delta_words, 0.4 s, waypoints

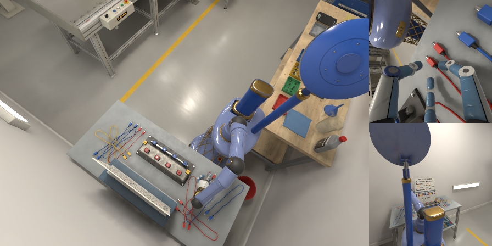R 260 1279 108, 40 67 63, -36 74 -57, 38, tips 0 -28 147, 23 13 146, -23 13 146. Base. Camera 1315, 7 92 38, 100 -7 0

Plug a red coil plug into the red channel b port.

R right 17 down 16 away 23 tipnear 3 cw 7 tipright 5 close 13t500508500i494497500m506497500 B500499500
